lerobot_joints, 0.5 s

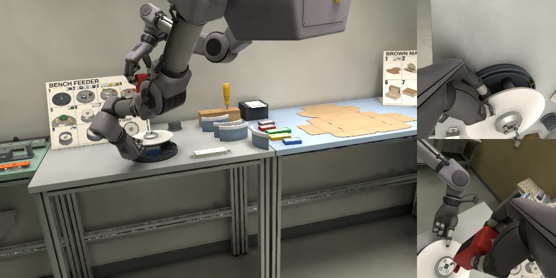R joints 50 -13 67 25 -101 -58, 632 -56 288, -2 -2 -100, 25 97 -2, 35, tips 17 19 124, 22 69 126, 5 69 125, -12 43 55, -28 40 51. L joints 33 -9 45 39 -67 97, 603 6 66, 26 -96 -12, 3 -12 99, 0, tips 15 -40 124, 21 -54 125, 5 -53 125, -12 -43 55, -28 -40 51. Torso joints 623. Base. Camera -403 731 503, 63 -70 -34, -75 -66 -6
{"right_j1.pos": 50.0, "right_j2.pos": -13.5, "right_j3.pos": 66.5, "right_j4.pos": 24.7, "right_j5.pos": -101.2, "right_j6.pos": -57.8, "right_grip.pos": 37, "right_thumb_x.pos": 17.5, "right_thumb_y.pos": 18.6, "right_thumb_z.pos": 124.3, "right_index_x.pos": 22.5, "right_index_y.pos": 69.3, "right_index_z.pos": 125.5, "right_middle_x.pos": 5.0, "right_middle_y.pos": 68.7, "right_middle_z.pos": 125.1, "right_ring_x.pos": -11.8, "right_ring_y.pos": 42.7, "right_ring_z.pos": 55.3, "right_little_x.pos": -27.7, "right_little_y.pos": 40.0, "right_little_z.pos": 51.0, "left_j1.pos": 33.1, "left_j2.pos": -8.9, "left_j3.pos": 45.4, "left_j4.pos": 39.3, "left_j5.pos": -67.0, "left_j6.pos": 96.6, "left_grip.pos": 0, "left_thumb_x.pos": 15.1, "left_thumb_y.pos": -40.1, "left_thumb_z.pos": 124.5, "left_index_x.pos": 21.0, "left_index_y.pos": -53.9, "left_index_z.pos": 124.7, "left_middle_x.pos": 5.0, "left_middle_y.pos": -53.3, "left_middle_z.pos": 125.2, "left_ring_x.pos": -11.8, "left_ring_y.pos": -42.9, "left_ring_z.pos": 55.4, "left_little_x.pos": -27.7, "left_little_y.pos": -40.2, "left_little_z.pos": 51.1, "t1.pos": 622.7, "forward.pos": 0.0, "left.pos": 0.0, "turn_left.pos": 0.0}

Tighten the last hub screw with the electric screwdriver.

{"right_j1.pos": 50.1, "right_j2.pos": -13.7, "right_j3.pos": 66.4, "right_j4.pos": 24.3, "right_j5.pos": -100.6, "right_j6.pos": -57.5, "right_grip.pos": 21, "right_thumb_x.pos": 19.2, "right_thumb_y.pos": 60.6, "right_thumb_z.pos": 108.3, "right_index_x.pos": 20.4, "right_index_y.pos": 47.2, "right_index_z.pos": 117.7, "right_middle_x.pos": 5.0, "right_middle_y.pos": 49.8, "right_middle_z.pos": 117.1, "right_ring_x.pos": -11.5, "right_ring_y.pos": 41.9, "right_ring_z.pos": 55.8, "right_little_x.pos": -27.5, "right_little_y.pos": 40.1, "right_little_z.pos": 50.9, "left_j1.pos": 33.2, "left_j2.pos": -8.8, "left_j3.pos": 45.3, "left_j4.pos": 39.4, "left_j5.pos": -67.1, "left_j6.pos": 96.6, "left_grip.pos": 0, "left_thumb_x.pos": 17.1, "left_thumb_y.pos": -61.1, "left_thumb_z.pos": 115.5, "left_index_x.pos": 20.0, "left_index_y.pos": -44.8, "left_index_z.pos": 120.8, "left_middle_x.pos": 5.0, "left_middle_y.pos": -40.4, "left_middle_z.pos": 117.7, "left_ring_x.pos": -11.7, "left_ring_y.pos": -43.0, "left_ring_z.pos": 55.3, "left_little_x.pos": -27.6, "left_little_y.pos": -40.3, "left_little_z.pos": 51.1, "t1.pos": 622.8, "forward.pos": 0.0, "left.pos": -0.1, "turn_left.pos": 0.0}
